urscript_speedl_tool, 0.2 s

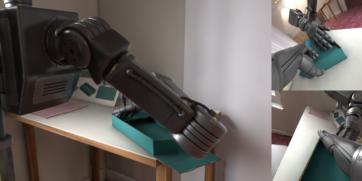R -33 303 836, -27 95 -15, -50 0 87, 25, tips 46 87 62, 22 121 82, 4 129 85, -14 122 82, -33 103 71. L -29 289 973, 11 98 -14, -58 18 79, 42, tips 13 -12 105, 17 -67 105, 3 -67 105, -11 -67 102, -23 -68 92. Base. Camera 1082, 0 20 98, 100 1 0

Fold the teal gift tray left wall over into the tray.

speedl(in_tool([0.000, 0.000, 0.000, 0.00, 0.00, 0.00]), a=5) # right
rq_move(177) # right
set_thumb([0.000, 0.000, 0.000]) # right
set_index([0.000, 0.000, 0.000]) # right
set_middle([-0.003, -0.002, 0.006]) # right
set_ring([0.000, 0.000, 0.000]) # right
set_little([0.000, 0.000, 0.000]) # right
speedl(in_tool([-0.005, -0.010, 0.003, -0.06, 0.03, 0.25]), a=5) # left
rq_move(119) # left
set_thumb([0.000, 0.005, -0.002]) # left
set_index([0.000, 0.000, 0.000]) # left
set_middle([0.000, 0.000, 0.000]) # left
set_ring([0.000, -0.007, 0.000]) # left
set_little([0.000, 0.000, 0.000]) # left
set_base([0.000, 0.000, 0.00])
